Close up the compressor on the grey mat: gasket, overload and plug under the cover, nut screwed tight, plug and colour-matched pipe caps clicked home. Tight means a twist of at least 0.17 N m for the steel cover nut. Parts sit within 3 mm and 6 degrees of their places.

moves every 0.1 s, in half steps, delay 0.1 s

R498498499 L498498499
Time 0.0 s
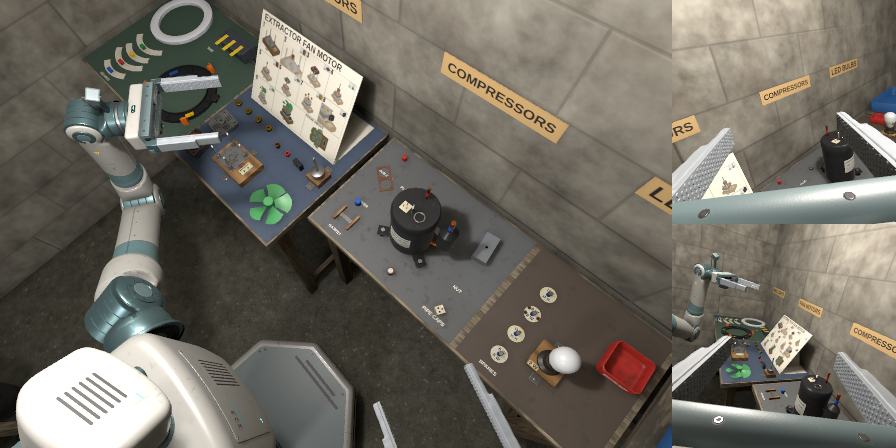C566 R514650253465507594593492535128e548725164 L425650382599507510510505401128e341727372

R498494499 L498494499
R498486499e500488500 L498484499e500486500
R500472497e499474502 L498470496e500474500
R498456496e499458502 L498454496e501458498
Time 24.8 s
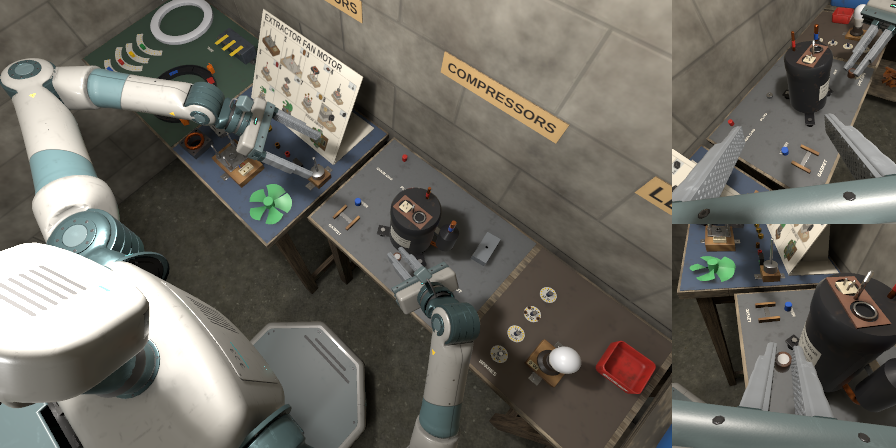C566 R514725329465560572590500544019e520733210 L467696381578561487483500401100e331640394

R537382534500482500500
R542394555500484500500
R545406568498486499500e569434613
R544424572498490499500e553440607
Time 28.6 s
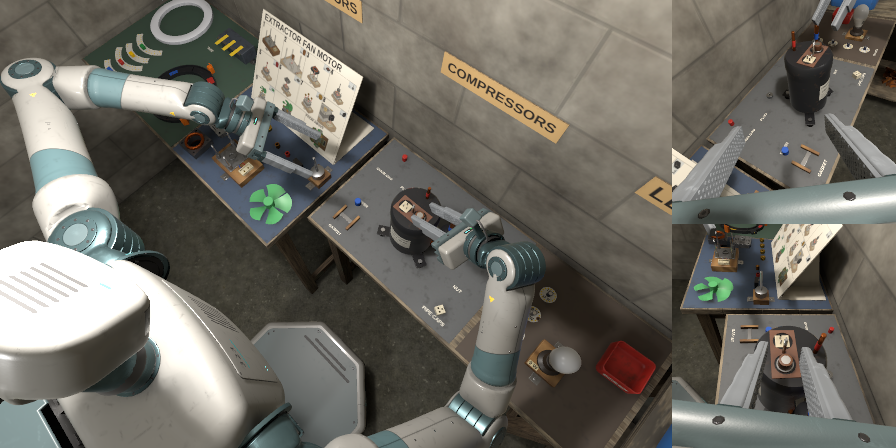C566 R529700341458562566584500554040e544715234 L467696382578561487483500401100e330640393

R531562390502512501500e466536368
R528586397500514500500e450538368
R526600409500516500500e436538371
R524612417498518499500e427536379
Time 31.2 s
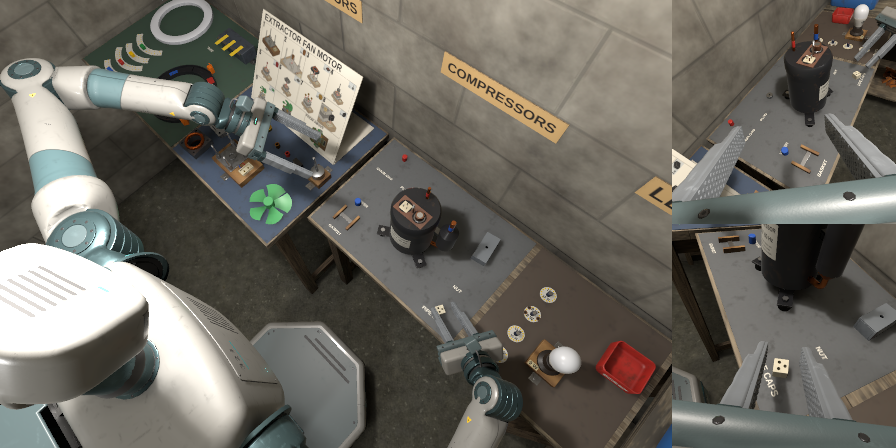C566 R542750299481562576597500525040e510730179 L467696381578561487483500401100e331640394

R495552515
R498548509
R497536500
R500526497
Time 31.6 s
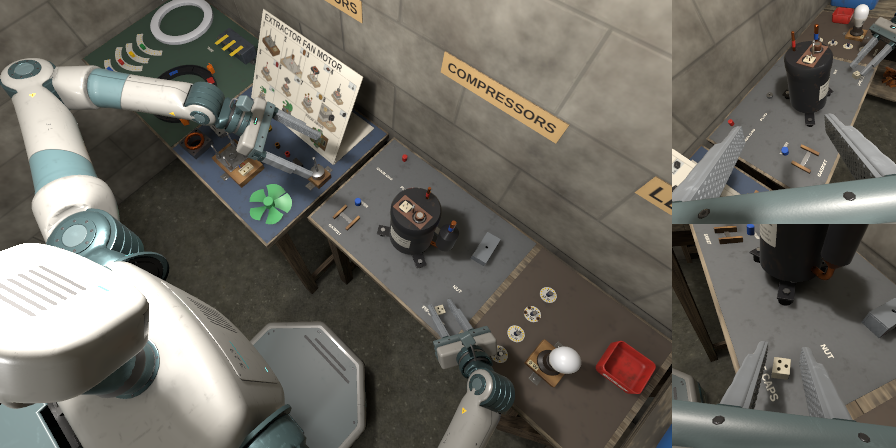C566 R541759302480562576597500525040e507732182 L467696381578561487483500401100e331640394

R500514497
hold
hold
hold
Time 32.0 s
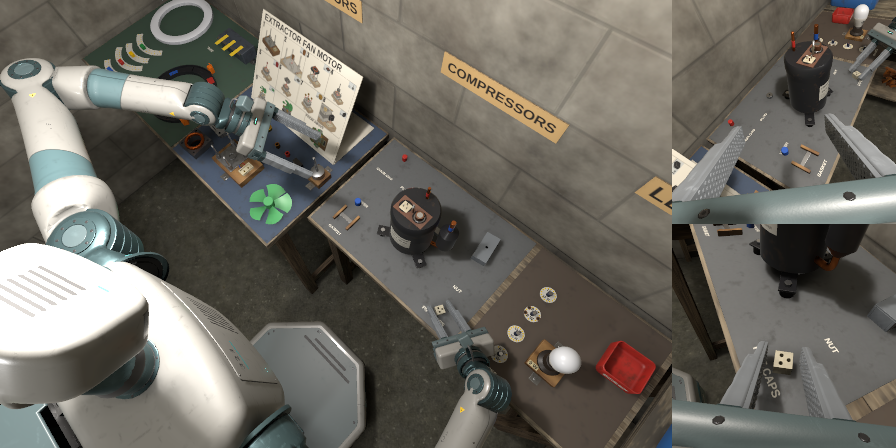C566 R541762302481562576597500525040e506732182 L467696381578561487483500401100e331640394

hold
R500498497500500500460
hold
hold
hold
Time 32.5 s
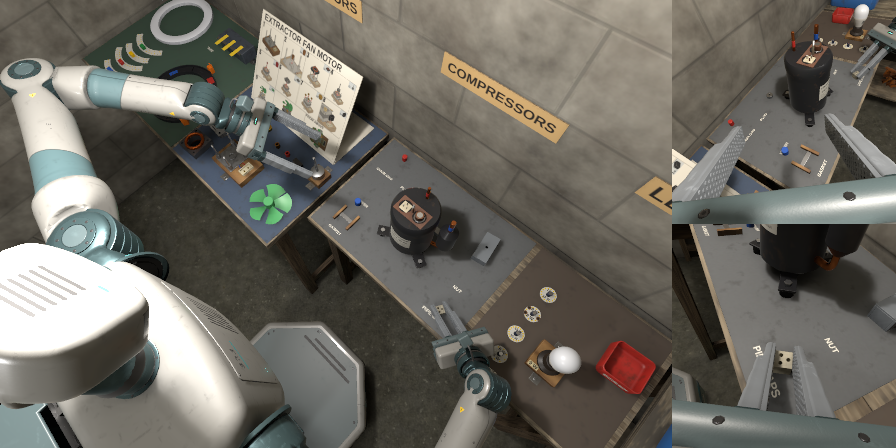C566 R541762302481562576597500525021e506732182 L467696381578561487483500401100e331640394

R500494497
R500484497
R497456500500496500500e515498507
R492420506502488501500
R485390521502480501500
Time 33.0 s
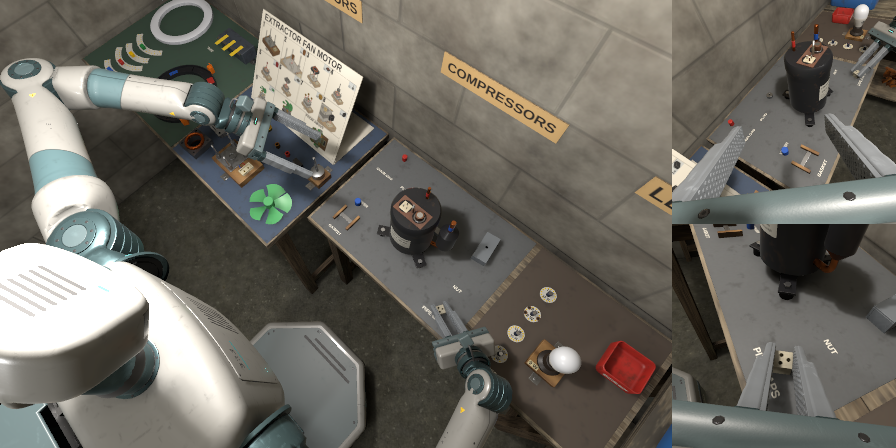C566 R541760302480562576597500525022e507732182 L467696381578561487483500401100e331640394

R477376536503474503500
R468374552503472503500
R463374561504472501500e584480586
R455378567504472501500e579482602
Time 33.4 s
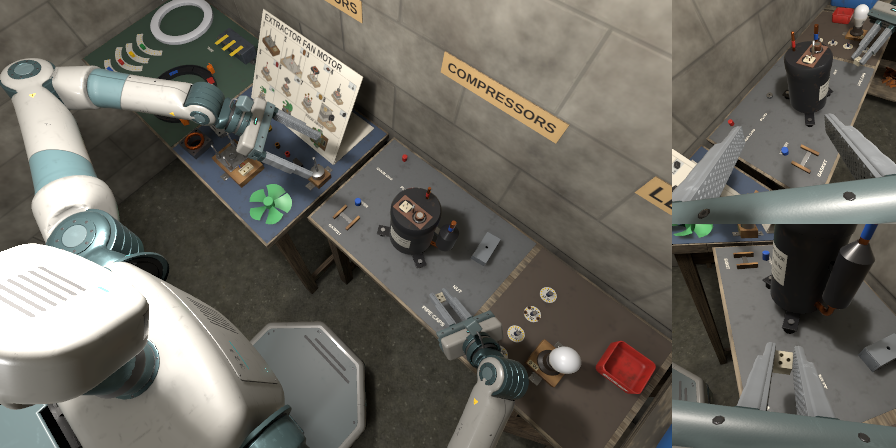C566 R538741307471561573593500537022e519729188 L467696381578561487483500401100e331640394

R451380572502474501500e574478614
R450382573502474501500e573472621
R450384573500476500500e569466628
R450388576500476500500
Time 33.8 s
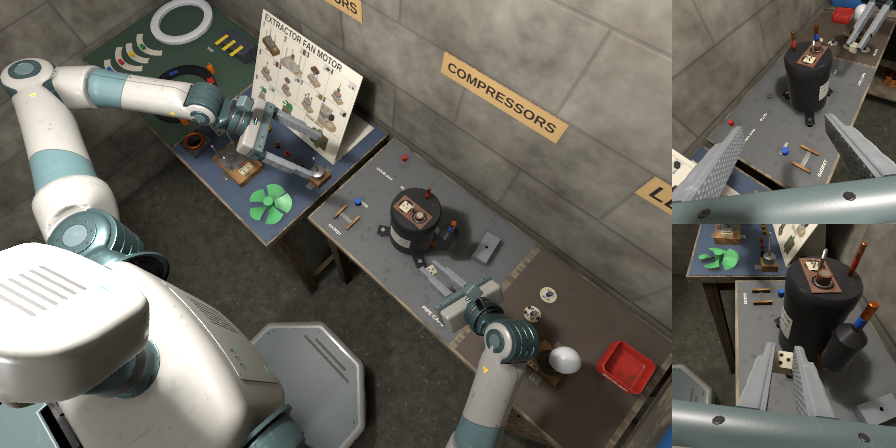C566 R531721319460561569586500551022e532725206 L467696381578561487483500401100e331640394

R451392582500478500500
R454402593500480500500
R461418604500480500500
R470440609498482499500e517450639
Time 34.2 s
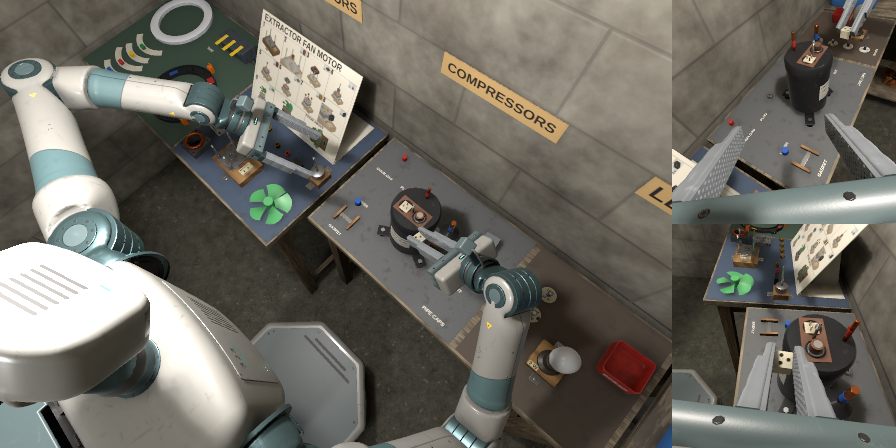C566 R523703333451561562579500562022e542718228 L467696381578561487483500401100e331640394

R482466603498486499500e503458622
R491486587500490497500
R497500561
R501502535501496498500
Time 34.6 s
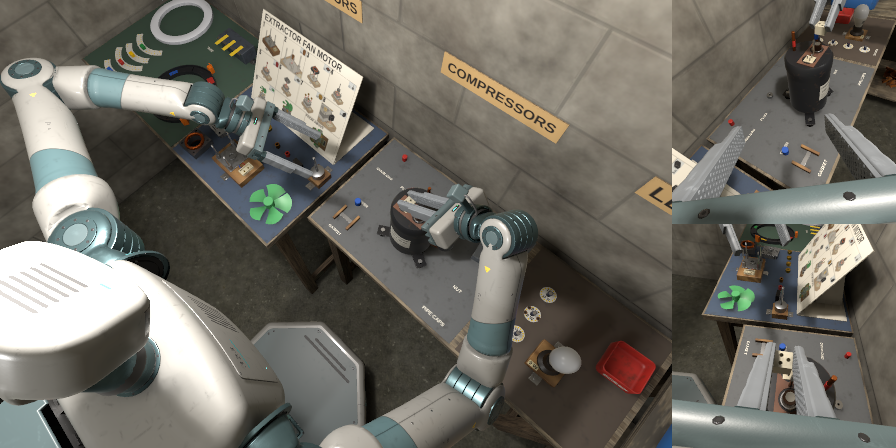C566 R518696351446562557572501569022e544710250 L467696382578561487483500401100e331640393

hold
hold
hold
R498498499
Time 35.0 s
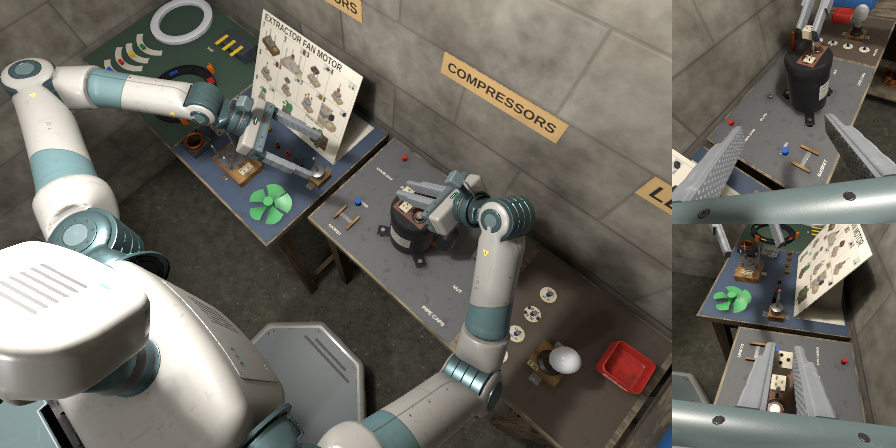C566 R519697356445562556571500570022e544709254 L467696381578561487483500401100e330640393

hold
R500500497
R501510496
R501524496
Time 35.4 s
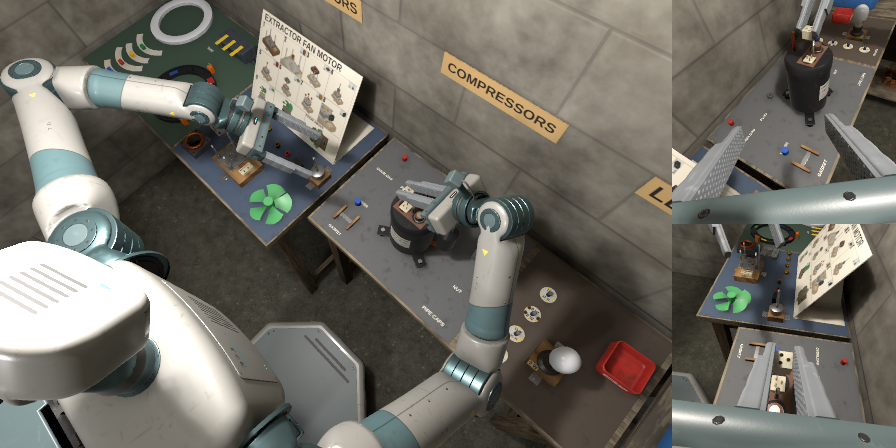C566 R518697356445562556571500570022e543709253 L467696382578561487483500401100e330640393

R500544497
R500554497
R498552496
R501540496
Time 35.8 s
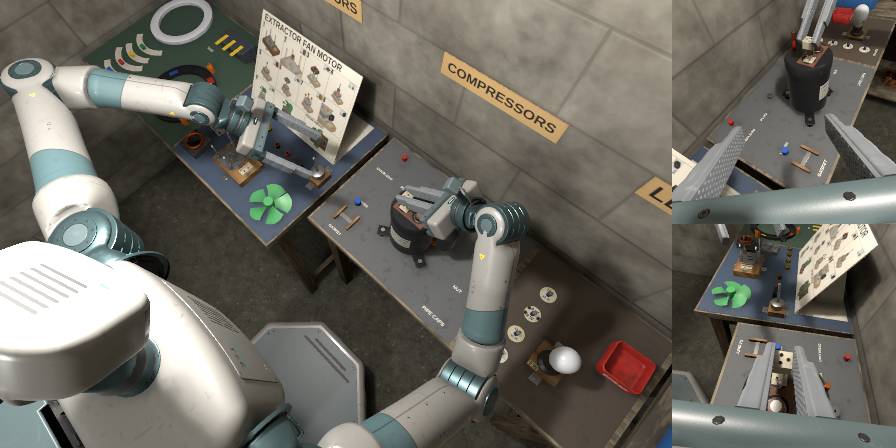C566 R519704356445562556571500570022e542712251 L467696382578561487483500401100e330640393

R500530497
R500524497
R500518497
R500516497
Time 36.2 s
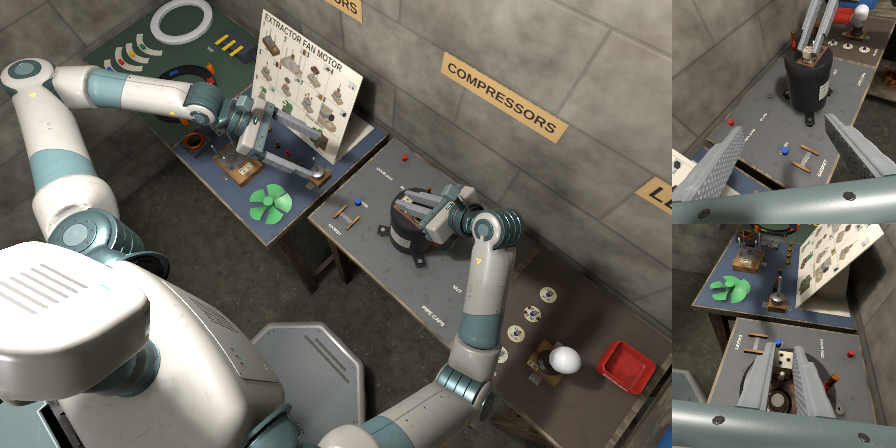C566 R519709356445562556571500570022e540714249 L467696381578561487483500401100e330640393

R500510497
hold
hold
R500512497
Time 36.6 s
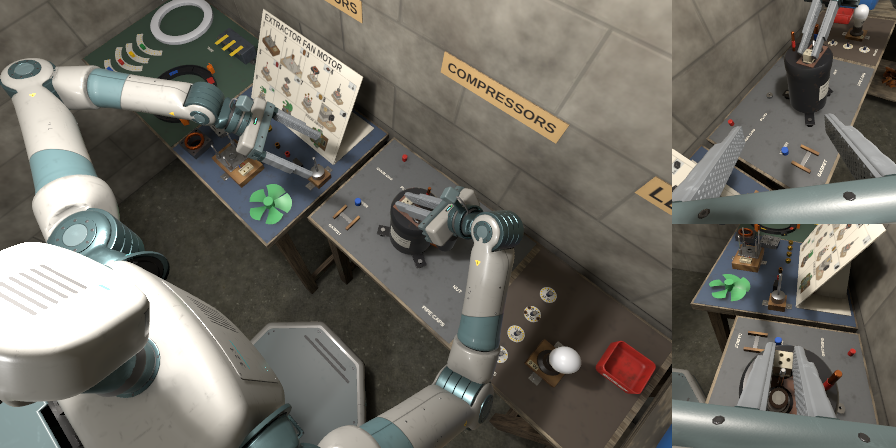C566 R519711356445562556571500570022e540715248 L467696381578561487483500401100e331640393

R498520499e489510501
R498528499
R498532499
R498532499
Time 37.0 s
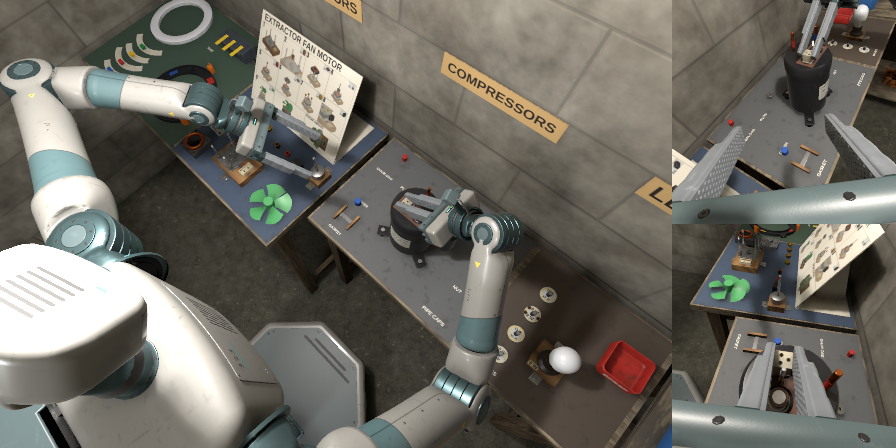C566 R519711356445561557571499570022e539716248 L467695381578561487483500401100e331640394

hold
hold
hold
R498520499
R498508499
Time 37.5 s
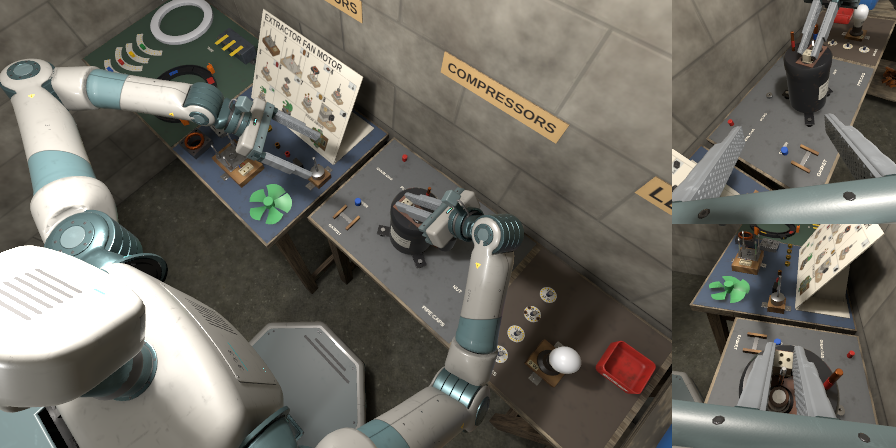C566 R519711356444560557571499570022e539716247 L467696381578561487483500401100e331640394

R498500499
R498494499
hold
hold
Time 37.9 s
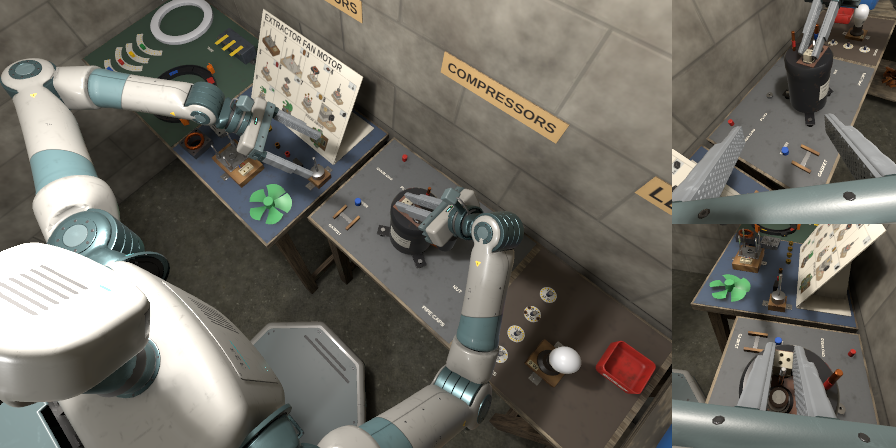C566 R519711356445561556571500570022e539715248 L467696382578561487483500401100e331640394

hold
hold
R498492499500500500529
hold
hold
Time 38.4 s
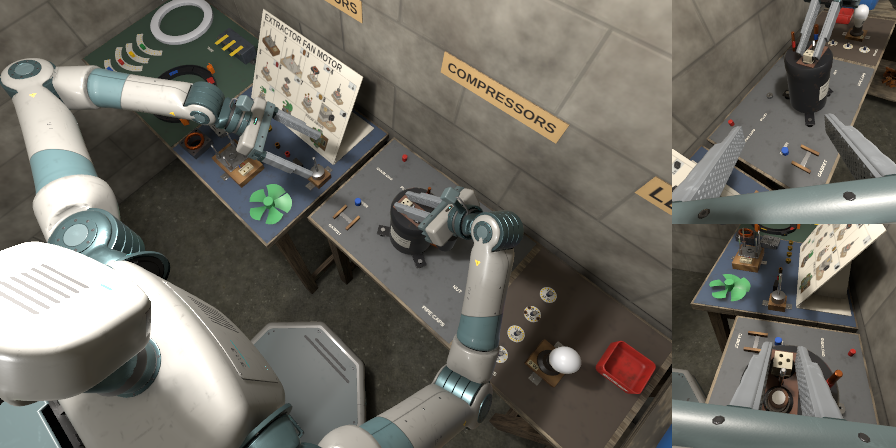C566 R519711356445562556571500570045e539715248 L467695381578561487483500401100e330640393

R500498497
R500498497
R500490497
R503476497
R508450497
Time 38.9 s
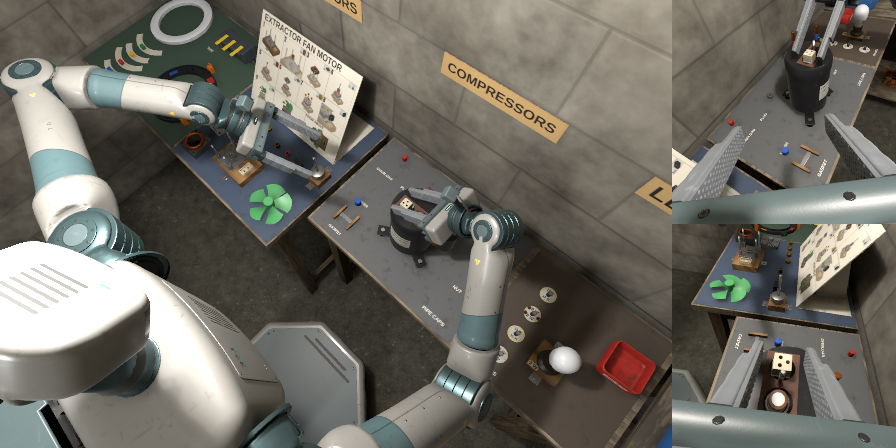C566 R518710356445562556571500570051e540715248 L467696382578561487483500401100e330640393

R520430496e525464527
R544426495e535454527 L500498497
R569436496498498499500e539448523
R599462495e545448512
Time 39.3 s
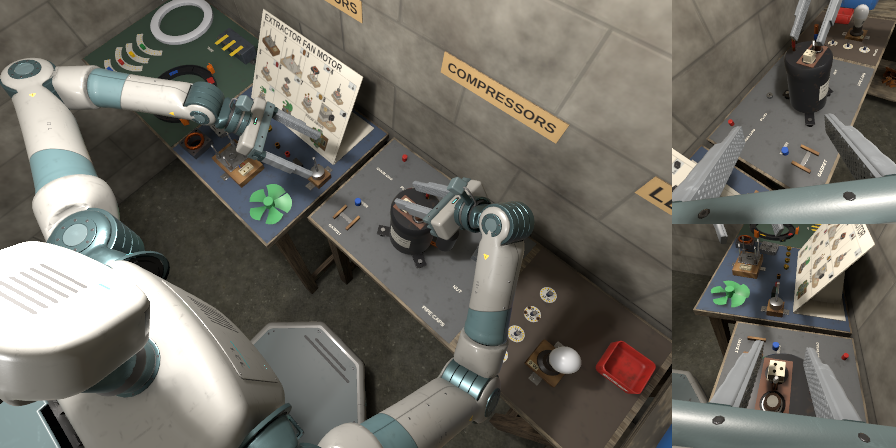C566 R521701356445562556571500570051e543710251 L467695382578561487483500401100e330640393

R619488494498496499500e543448505
R627518491498496499500
R628540486498496499500
R618562480500494497500
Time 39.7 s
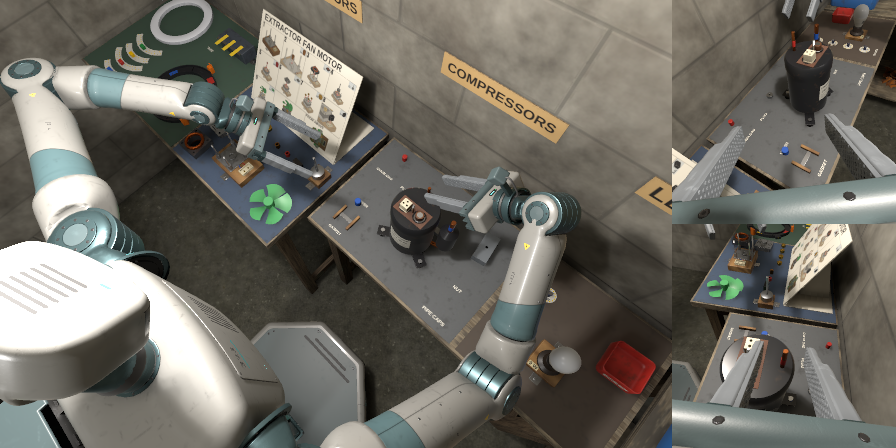C566 R542698355444563554569500572051e552700252 L467695382578561487483500401100e330640393

R609578475498494496500
R597592470497494495500
R587602467497494495500
R577610463495494493500e507496495
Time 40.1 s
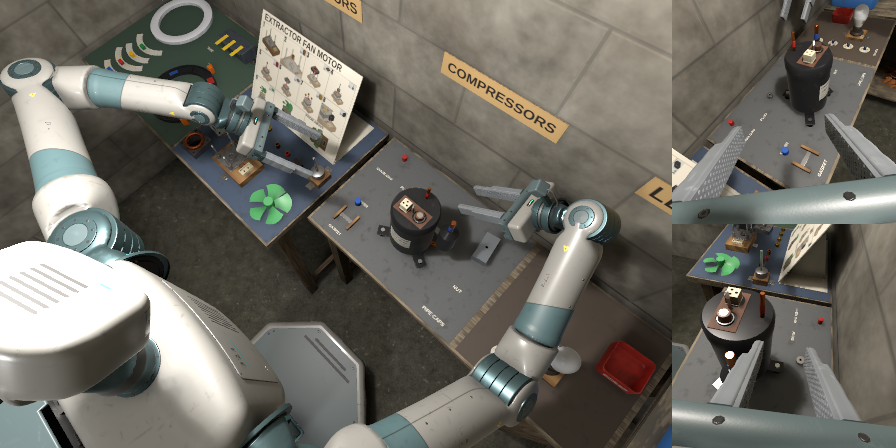C566 R558709353443564551567500574051e555697250 L467696382578561487483500401100e330640393

R568614461495494493500e502498501
R558618460495492493500
R552620461495492493500
R544610464494492492500
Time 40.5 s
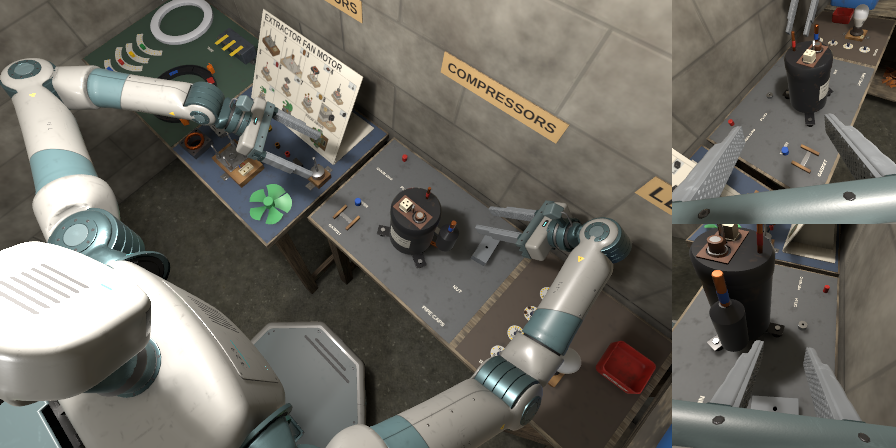C566 R570728347442567547564500577051e556697249 L467695382578561487483500401100e330640393

R536596468494494492500
R527570475495494493500
R516548482
R508524488
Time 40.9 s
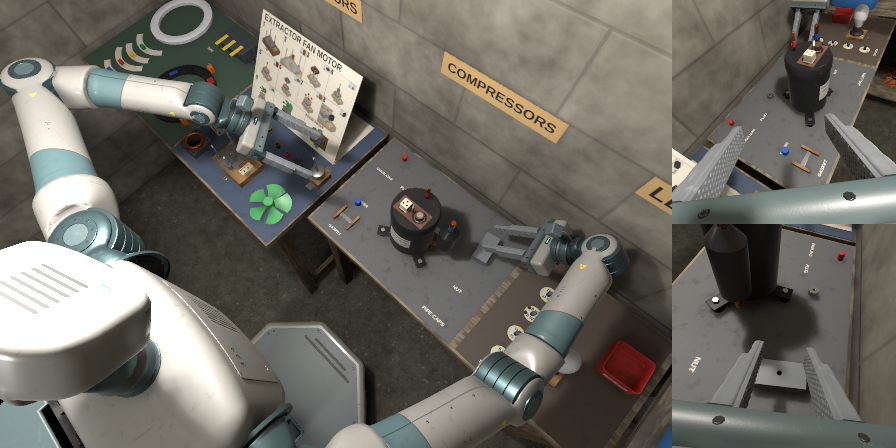C566 R577746341442570543560500580051e556695252 L467696382578561487483500401100e330640393

hold
hold
R500498497
hold
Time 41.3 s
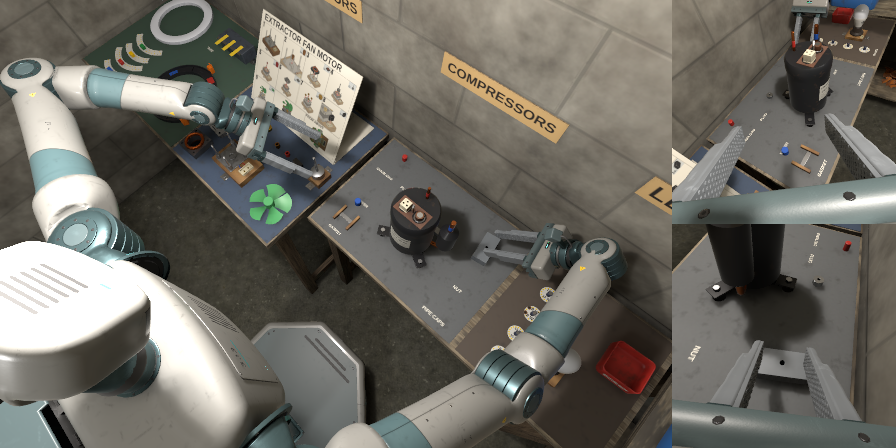C566 R578748341443571542559500580051e556695252 L467696381578561487483500401100e330640393

hold
R500498497501500498540
R500498497501500498540
R500498497500500500537
hold
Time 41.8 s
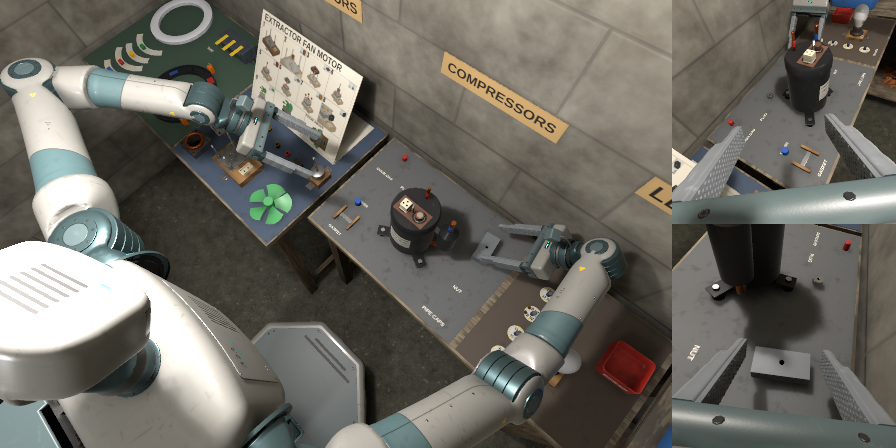C566 R578748341443571542559500580092e556695251 L467696382578561487483500401100e330640393

hold
hold
R494500500
R490506505
R487520510
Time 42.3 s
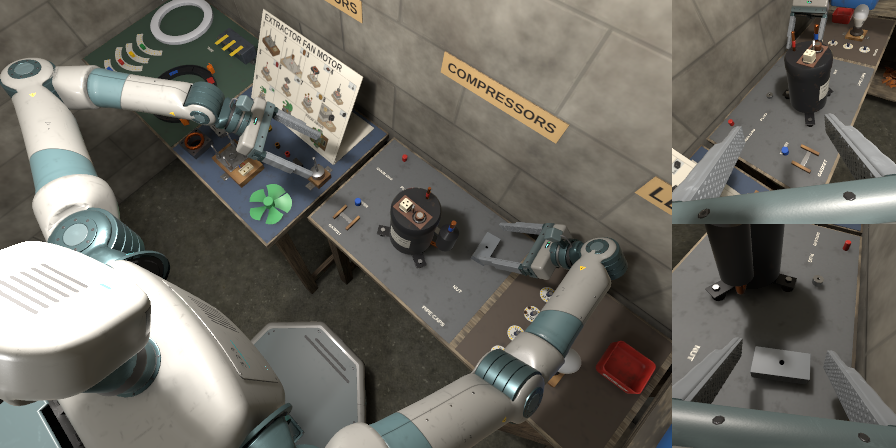C566 R578748341443571542559500580102e556695252 L467696382578561487483500401100e330640393

R485540511
R487550510
R490552505
R494542500
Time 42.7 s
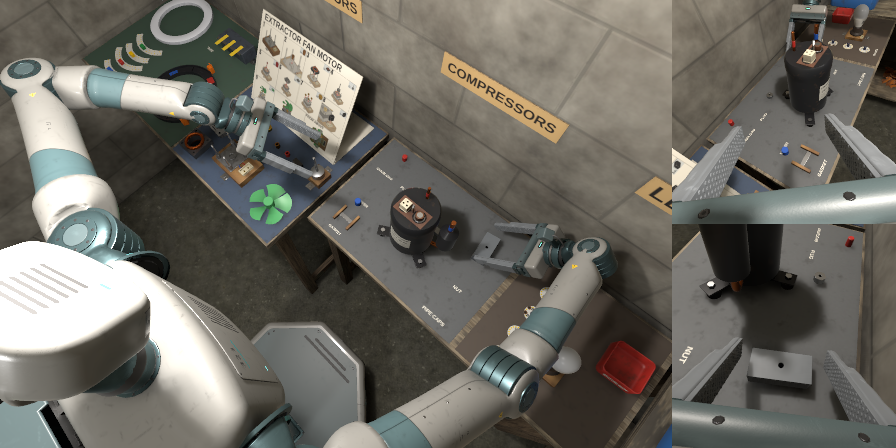C566 R576754343443571542559500580102e554696254 L467696382578561487483500401100e330640393

R498532496
R498520496
hold
hold
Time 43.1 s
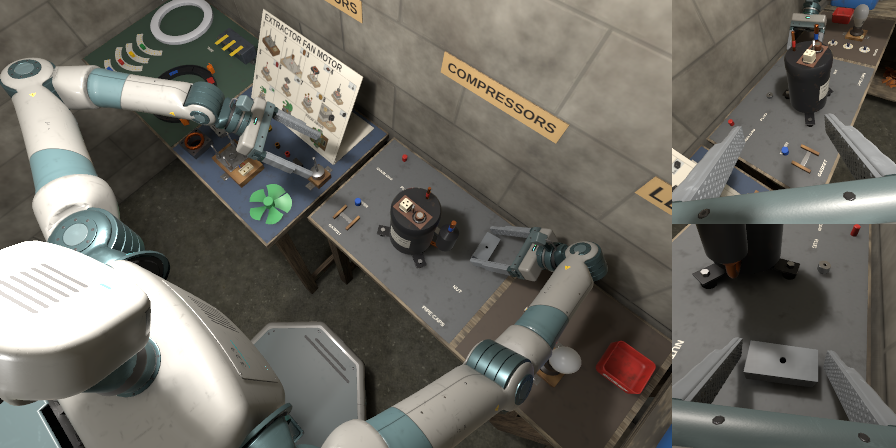C566 R575761343443570542559500580102e553696257 L467696382578561487483500401100e330640393

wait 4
R498496496
hold
hold
hold
